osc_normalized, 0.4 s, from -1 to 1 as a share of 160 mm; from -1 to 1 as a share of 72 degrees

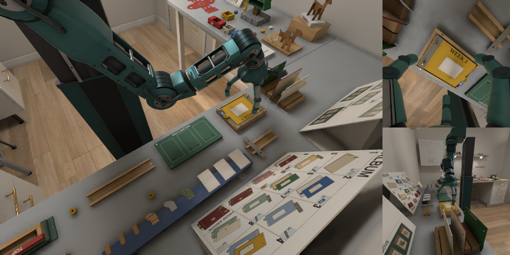R 122 497 92, 6 3 -100, 33 -94 0, 125, tips 0 -70 152, 61 35 153, -62 36 153. Base. Camera 507 119 607, -53 21 -82, 37 93 -1

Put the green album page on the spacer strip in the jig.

[-0.053, 0.083, 0.046, 0.082, -0.148, 0.277, -0.30, 0.000, 0.051, 0.004, -0.087, -0.049, 0.001, 0.085, -0.048, 0.001, 0.000, 0.000, 0.000]
